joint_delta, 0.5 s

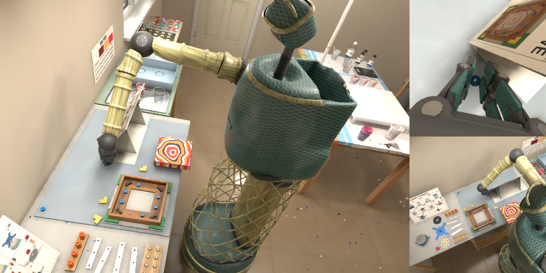R joints 100 18 39 93 86 60 -29, 756 -150 860, 9 -34 -93, -97 -26 0, 18. Torso joints 821. Base. Camera 626 905 2067, -25 -69 -68, -97 19 16

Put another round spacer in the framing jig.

R518454538517562550596483 B500500500
